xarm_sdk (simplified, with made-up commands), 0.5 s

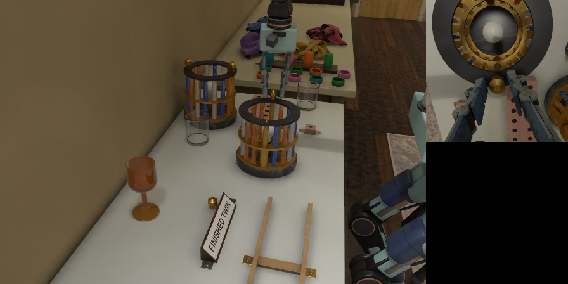R 494 17 201, 0 0 -100, 98 19 0, 34. Base. Camera 371 1114 669, 23 -83 -51, -96 -27 0
arm.set_servo_cartesian([493.6, 17.1, 201.0, -180.0, -0.1, 100.9])
arm.set_gripper_position(208)
base.move(0.0, 0.0, 0.0)

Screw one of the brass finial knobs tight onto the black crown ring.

arm.set_servo_cartesian([493.8, 17.1, 199.6, -180.0, 0.0, 165.8])
